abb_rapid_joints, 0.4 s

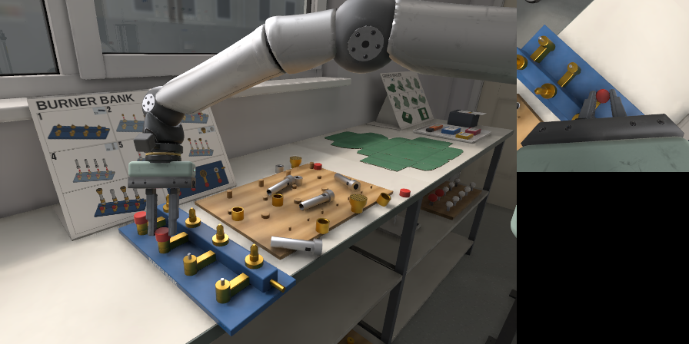R joints 33 78 -17 39 41 77 57, 631 -360 59, 14 40 -91, 94 -33 0, 24. Torso joints 544. Base. Camera 655 156 358, -35 -86 -36, -93 37 1
MoveAbsJ [33.2,77.5,-16.9,39.5,41.3,77.0,56.9], vmax, fine, tool0;
g_MoveTo 24.5;
Set_torso [543.8];
Set_base [0.0,0.0,0.0];

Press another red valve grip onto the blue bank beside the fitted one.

MoveAbsJ [33.0,78.3,-17.0,39.4,41.1,76.0,57.2], vmax, fine, tool0;
g_MoveTo 0.7;
Set_torso [542.1];
